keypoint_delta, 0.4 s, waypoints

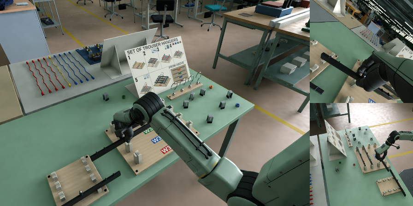R -102 581 494, -1 100 -1, -61 0 79, 4, tips 20 43 149, 32 65 151, 8 67 150, -14 52 68. Base. Camera 709, 1 63 77, 100 -2 0

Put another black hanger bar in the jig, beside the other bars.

R597503589498501505504501498t503526490i496485494m499489494r500500500 B500500500
